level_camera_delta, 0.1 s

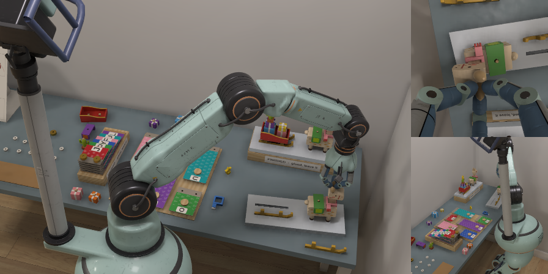R 388 1178 1007, -2 100 -1, -69 -1 73, 6, tips 0 -11 145, 10 6 146, -9 6 146. Base. Camera 1354, 0 70 72, 100 1 0

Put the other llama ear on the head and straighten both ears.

R500502500500500500522t500526482i467481471m532481471 B500500500
